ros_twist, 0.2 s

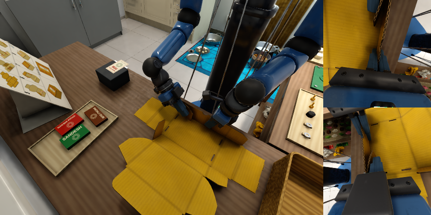R 371 -15 804, 0 74 -67, 100 0 0, 0. L 344 90 791, 1 -26 -97, -100 -1 -1, 7. Base. Camera 736 127 1308, -51 -36 -78, -60 80 2

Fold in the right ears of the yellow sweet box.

right_twist: {linear: {x: -0.003, y: 0.001, z: 0.001}, angular: {x: 0.00, y: 0.00, z: 0.00}}
right_gripper: {position: 0.000}
left_twist: {linear: {x: 0.000, y: 0.000, z: 0.000}, angular: {x: 0.00, y: 0.00, z: 0.00}}
left_gripper: {position: 0.001}
cmd_vel: {linear: {x: 0.000, y: 0.000}, angular: {z: 0.00}}
